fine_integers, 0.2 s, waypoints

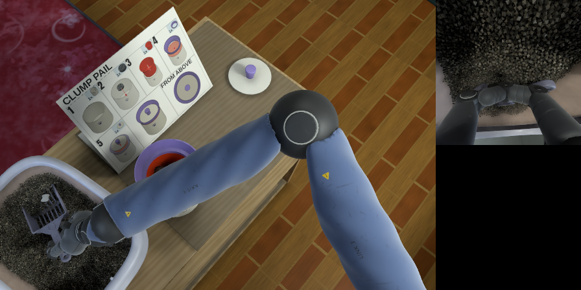R 880 149 62, 47 38 -80, -53 84 9, 0, tips 0 -1 163, 15 -26 118, -15 33 179. Base. Camera 444 -28 1173, 30 -26 -92, -65 -76 0
87959,14894,6201,-6692,24409,3429,0,0,-83,16300,1517,-2553,11816,-1517,3272,17882,0,0,0

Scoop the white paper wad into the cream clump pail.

88678,15192,5845,-6644,22939,2619,0,0,278,16197,1517,-2553,12016,-1517,1753,17438,1,-6,0
